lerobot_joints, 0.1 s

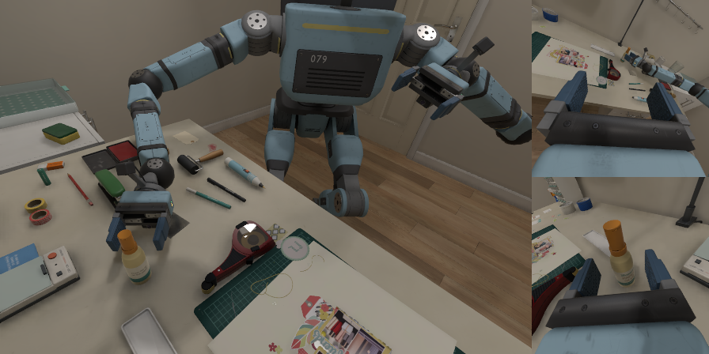R joints 51 58 -64 85 -21 -19 -86, 779 -467 77, 99 9 -14, 9 -100 0, 70. L joints 56 43 -49 130 43 -41 -132, 536 84 303, 61 -78 -12, -74 -62 27, 94. Torso joints 149. Camera 1094 -244 493, -79 2 -61, -2 100 6
{"right_j1.pos": 51.4, "right_j2.pos": 57.7, "right_j3.pos": -64.1, "right_j4.pos": 85.5, "right_j5.pos": -20.5, "right_j6.pos": -19.4, "right_j7.pos": -85.6, "right_grip.pos": 74, "left_j1.pos": 55.8, "left_j2.pos": 43.1, "left_j3.pos": -49.4, "left_j4.pos": 129.6, "left_j5.pos": 42.6, "left_j6.pos": -40.8, "left_j7.pos": -131.6, "left_grip.pos": 100, "t1.pos": 148.8}

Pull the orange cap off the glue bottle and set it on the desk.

{"right_j1.pos": 51.6, "right_j2.pos": 54.0, "right_j3.pos": -63.3, "right_j4.pos": 80.1, "right_j5.pos": -22.4, "right_j6.pos": -17.2, "right_j7.pos": -85.3, "right_grip.pos": 32, "left_j1.pos": 55.8, "left_j2.pos": 43.1, "left_j3.pos": -49.4, "left_j4.pos": 129.7, "left_j5.pos": 42.5, "left_j6.pos": -40.8, "left_j7.pos": -131.5, "left_grip.pos": 100, "t1.pos": 148.9}
